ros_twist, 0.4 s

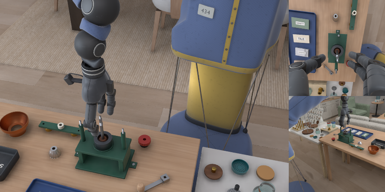R 741 -188 196, -1 0 -100, -98 -17 1, 67, tips 0 -45 176, 15 44 178, -15 45 178. Camera 1332 227 925, -68 -31 -67, -41 91 0

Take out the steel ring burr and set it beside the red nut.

twist: {linear: {x: -0.001, y: -0.001, z: -0.161}, angular: {x: 0.00, y: -0.01, z: 0.00}}
gripper: {position: 0.067}
thumb: {thumb_x: 0.000, thumb_y: 0.000, thumb_z: 0.000}
index: {index_x: 0.000, index_y: 0.000, index_z: 0.000}
middle: {middle_x: 0.000, middle_y: 0.000, middle_z: 0.000}
